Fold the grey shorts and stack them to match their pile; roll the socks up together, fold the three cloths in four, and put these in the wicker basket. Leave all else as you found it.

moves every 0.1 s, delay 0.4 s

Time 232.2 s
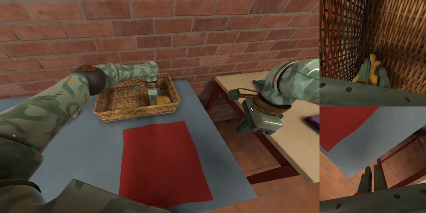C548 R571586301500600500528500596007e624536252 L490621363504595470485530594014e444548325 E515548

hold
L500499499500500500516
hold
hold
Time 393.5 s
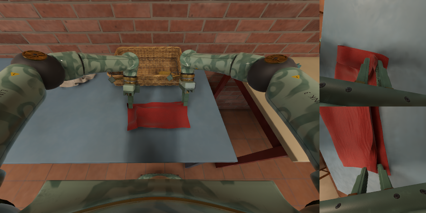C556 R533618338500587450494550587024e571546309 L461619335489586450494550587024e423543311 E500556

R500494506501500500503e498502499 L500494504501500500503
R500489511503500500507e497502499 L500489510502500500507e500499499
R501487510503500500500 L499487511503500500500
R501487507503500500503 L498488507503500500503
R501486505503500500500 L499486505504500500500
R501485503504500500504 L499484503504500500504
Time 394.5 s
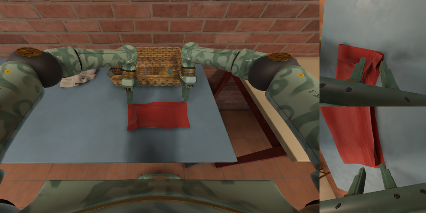C556 R534612343500589454494545589034e572544309 L460613339489588455494545589034e423541311 E500556

R522482490515500500500 L477482491515501496500
R526481487514500501504 L473482489515501496504
R529480484514500501500 L469480486514502496500
R529482483514500500500 L469481484513501497500
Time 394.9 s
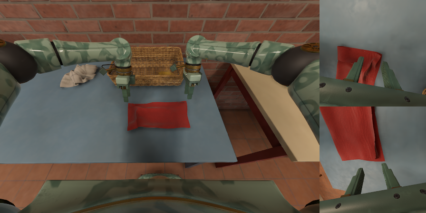C556 R538605342500596473494527596046e589535305 L456605339493596473497527596046e405533306 E500556

R518489488508500500500 L481488489508501498500
R506496495502500500500 L494496496
L499501501500500501500
hold
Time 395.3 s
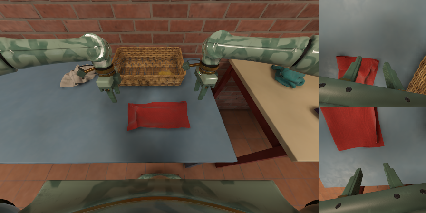C556 R548598338500600493494507600050e603531296 L445598335499600493500507600050e390530296 E500556

hold
hold
hold
B500504500
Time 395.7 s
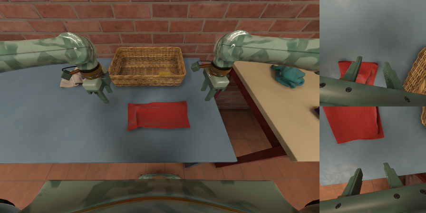C556 R553595335500600500494500600050e610530291 L440595333500600500501500600050e383529290 E500556

B500514501
B500528502
B501540503
B501547503
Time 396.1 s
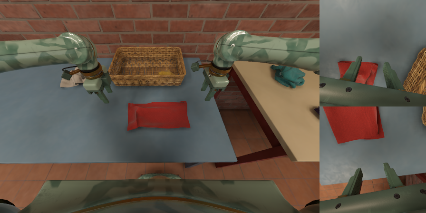C556 R553595335500600500494500600050e610530291 L440595333500600500501500600050e383529290 E500556

B501547503
B500541502
B500531502
L502499499500500500500 B500517501
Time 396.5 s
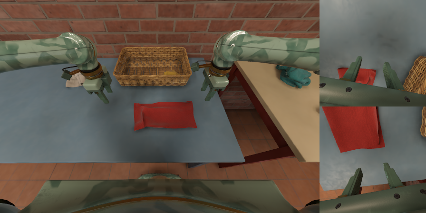C556 R553595335500600500494500600050e607530292 L440595333500600500501500600050e380529290 E500556

hold
hold
hold
hold
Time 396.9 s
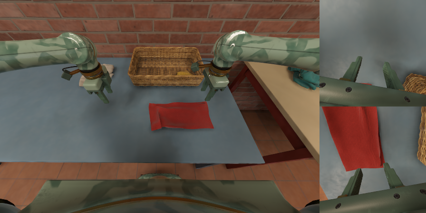C556 R553595335500600500494500600050e610530291 L441596333500600500501500600050e383529290 E500556

hold
hold
hold
hold
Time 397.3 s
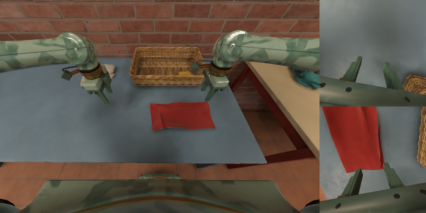C556 R553595335500600500494500600050e610530291 L440595333500600500501500600050e382529290 E500556

hold
R493500502500493500500 L509500492501496498500
R486500504500485500503 L519500484502493497503
R482500504500482500500 L522500481502492497500
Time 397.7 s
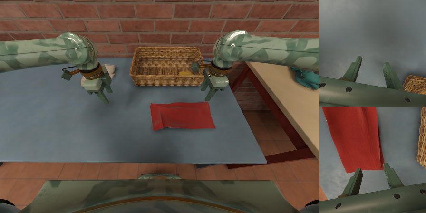C556 R553595335500600500494500600050e610530291 L440595333500600500501500600050e383529290 E500556

R482500504500483500500 L521500482501491496500
R483500504500483500500 L521500483501491496500
R483501503500482501503 L521500484502491496503
R484501503501483501500 L520501484502492496500
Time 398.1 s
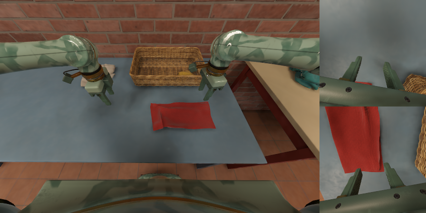C556 R550595336500600500484500599053e607530293 L444596329502600502495498600053e383529290 E500556

R484501503501483500500 L519502485502492496500
R483501502500483500500 L519502486502491496500
R483502502500483500503 L518502487502491496500
R484503502500482500500 L518502487501492496500
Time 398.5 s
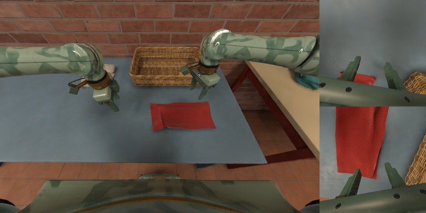C556 R541596338500600499455500589056e601533298 L454596321508600506480496598056e384529291 E500556

R484502502500483500500 L517502488501492496504
R483502501500483501500 L517502489502491496500
R484503501501483501504 L517502490502491497500
R484503501501482500500 L517503490502492497500
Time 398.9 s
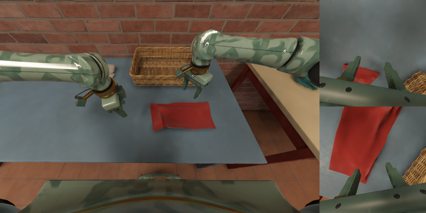C556 R535596339500600500436500577059e596534301 L461597316512599509469495595056e386529293 E500556

R484503501500482500500 L516503491502492496503
R484503501500483500500 L514503492502492496500
R484504500500483501503 L514503492502491496500
R485504500500483501500 L514504493502491496500
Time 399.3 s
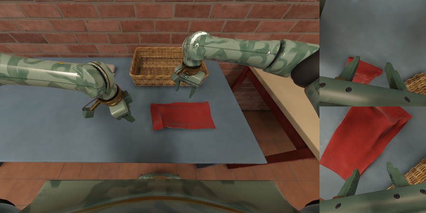C556 R527598340500600500417500555063e589538305 L470598311516598514455495589060e391530297 E500556

R485503500500483500500 L514504494502491496503
R484504500501483500500 L513503495502492496500
R484504500501483500503 L512503495502492496500
R485504500500483500500 L512504496502492496500
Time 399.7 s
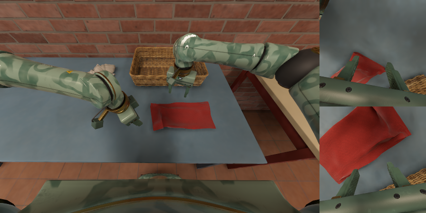C556 R521599341500600500406500534066e584540306 L475600308519596518445495583063e394531299 E500556

R485504500500483500500 L512504497502492497500
R485504500500482501500 L512504498501491497500
R485504500500482501503 L511504498502491496504
R484505499500483500500 L510505499502491496500
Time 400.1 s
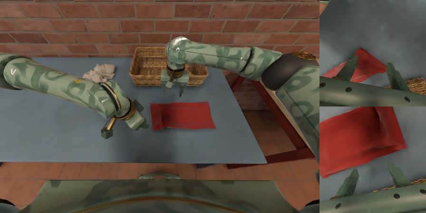C556 R514601341500600500400500509069e578543308 L481602305522595524435496576066e399533302 E500556

R484505499501483500500 L509505499502492496500
R485505499501484500500 L509505500
R486506498500484501500 L509506500
R486508497500484501500 L508507501500500500500
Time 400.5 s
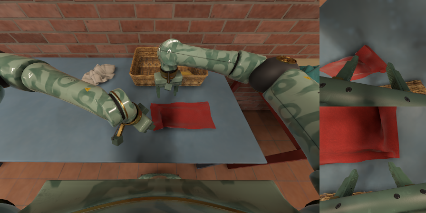C556 R508603341500600500402500482072e572547309 L486603305524593529425498566069e404536305 E500556

R486509496500484500500 L508508501
R485510495500484500500 L507509502
R486510494500484500500 L507510503
R486511493500484500500 L507510503
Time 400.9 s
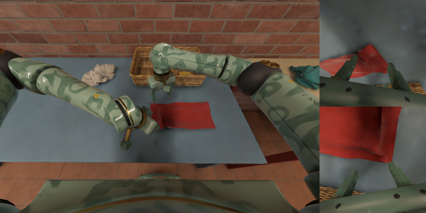C556 R501606341500600500409500458072e566550309 L490606305525591532420500561070e409539307 E500556

R487510494501486501500 L505509503
R492506496501491501500 L503505502
hold
hold
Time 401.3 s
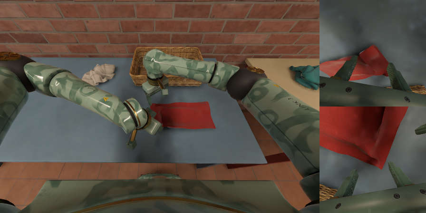C556 R495611339501600500422500437072e560554308 L493610306525591532420500561070e413543308 E500556

R500500500
hold
R500501499500500500503 L500501500
R500505499 L501505501
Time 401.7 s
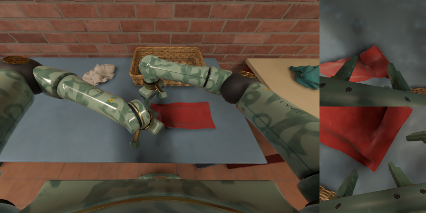C556 R491613338500600500432500427072e557557308 L495613307525591532420500561070e414545308 E500556

R500510500 L502509503
R500512500 L503511503
R500511500 L502511502
R500511500 L501510500
R500511500 L500510499
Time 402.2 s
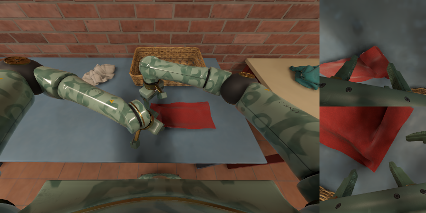C556 R491615338500600500432500427075e557558308 L495614307525591532420500561070e414546308 E500556

R500510500 L500509499
R500508499 L500509500
R500505499
hold
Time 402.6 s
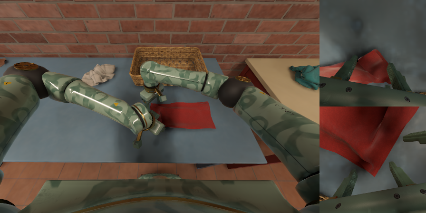C556 R491620338500600500432500427075e556561306 L496619308525591532420500561070e415549308 E500556

hold
L500500500
hold
hold
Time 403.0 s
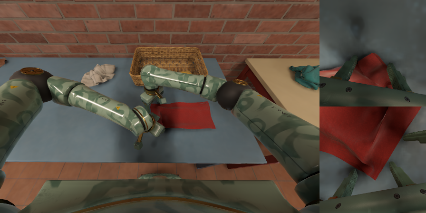C556 R491623338500600501432501427075e556563306 L496622308525591532420500561070e415552308 E500556

L500501501
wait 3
L500502501
hold
hold
R500502499499500500493 L500502501500500500492
hold
R500502499499500500497
hold
R500502499499500500490 L500502501500500500492
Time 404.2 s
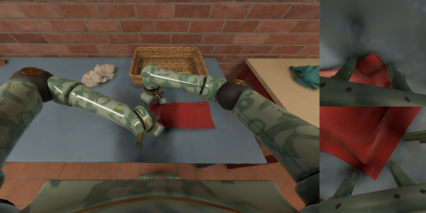C556 R491623338500600501432501427073e556563306 L496622308525591533420500561070e415552308 E500556

R500502499500500500490
L500502500500500500497
R500502499499500500503
hold
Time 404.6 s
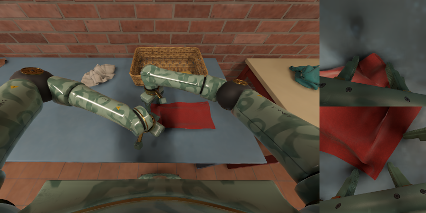C556 R491623338500600501432501427058e556563306 L496622308525591533420500561057e415552308 E500556

R501502500500500500490 L500502500500500500490
R501502500500500500490 L500502500500500500490
hold
hold
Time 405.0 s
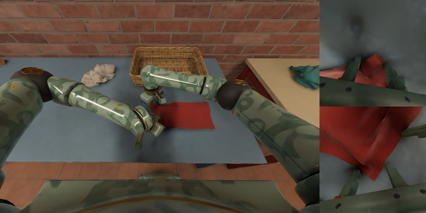C556 R491623338500600500432500427059e556563306 L496622308525591533420500561054e415552308 E500556

R500502500499500500490 L500502501500500500492
R500502500499500500490
R500502499500500500490
R499502499500500500503
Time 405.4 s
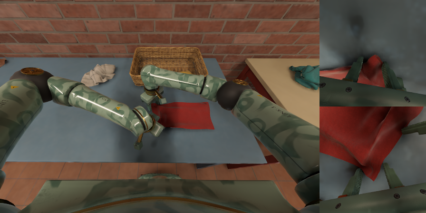C556 R491623338500600501432501427049e556563306 L496622308525591533420500561044e415552308 E500556

hold
hold
R499502499499500500490 L501502501500500500490
R499502499499500500490 L501502501500500500490
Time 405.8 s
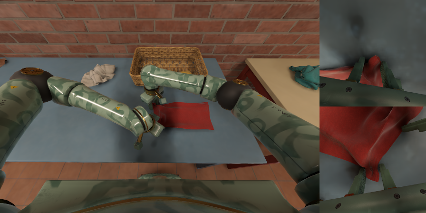C556 R491623338500600501432501427032e556563306 L496622308525591533420500561037e415552308 E500556

hold
L500502500500500500503
R500502499500500500490 L500502500500500500493
R500502499500500500490
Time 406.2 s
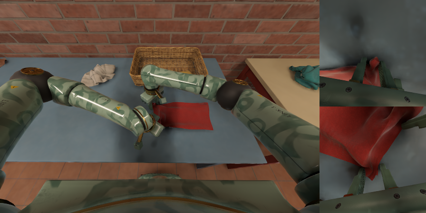C556 R491623338500600500432501427032e556563306 L496622308525591533420500561028e415552308 E500556

hold
R501502500500500500503 L500502501
hold
R500502500499500500490 L500502501500500500492
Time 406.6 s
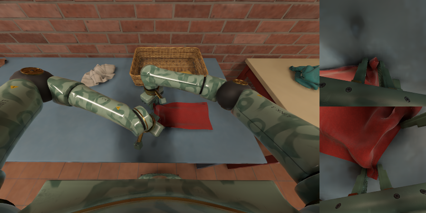C556 R491623338501600500432501427022e556563306 L496622308525591533420500561022e415552308 E500556

R500502500499500500490
hold
hold
R500502499500500500492 L500502501500500500492
